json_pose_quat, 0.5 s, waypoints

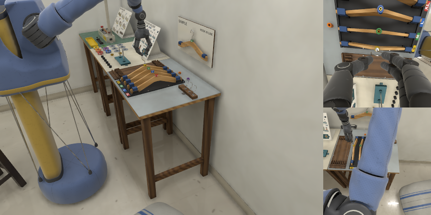R 713 -1 1019, 0 -1 -100, -100 -6 0, 20, tips 0 -22 177, 15 20 178, -15 21 178. Base. Camera 152 -1672 1651, 32 78 -54, 91 -40 -4
{"arm": {"position": [0.713, -0.001, 1.019], "rotation": [0.004, 0.729, -0.685, 0.002], "gripper": 0.020, "thumb": [0.000, -0.022, 0.177], "index": [0.015, 0.020, 0.178], "middle": [-0.015, 0.021, 0.178]}, "base": [0.000, 0.000, 0.000]}

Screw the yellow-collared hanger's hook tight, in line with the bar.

{"arm": {"position": [0.711, -0.001, 0.991], "rotation": [0.004, 0.799, -0.601, 0.001], "thumb": [0.000, -0.023, 0.177]}, "base": [0.000, 0.001, 0.000]}
